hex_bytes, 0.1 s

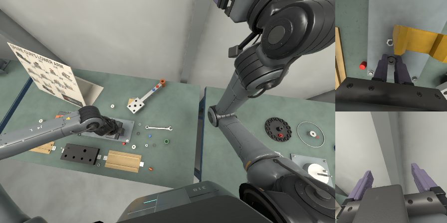R 154 153 369, -21 14 97, 98 0 21, 94. L -285 699 93, 0 100 0, 16 0 99, 20. Base. Camera 721, 0 95 31, 100 0 0

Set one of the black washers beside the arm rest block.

80080080080080080000080280C79A800800800FFA800800800
